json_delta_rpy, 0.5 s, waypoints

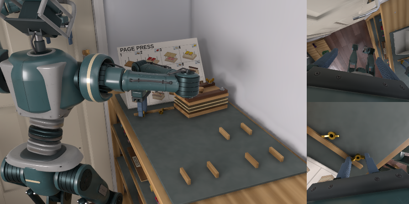R 269 -299 34, -1 0 -100, -100 5 1, 39. L 389 150 310, 0 0 -100, 0 -100 0, 110. Base. Camera -982 -743 708, 86 27 -43, 28 -96 -4

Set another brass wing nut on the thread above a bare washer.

{"right": {"position": {"x": 11.1, "y": -12.1, "z": 47.8}, "rotation": {"roll": -0.2, "pitch": -0.8, "yaw": 3.8}, "grip": 0.29}, "base": {"forward": -0.2, "left": -0.1, "turn_left": 0.0}}
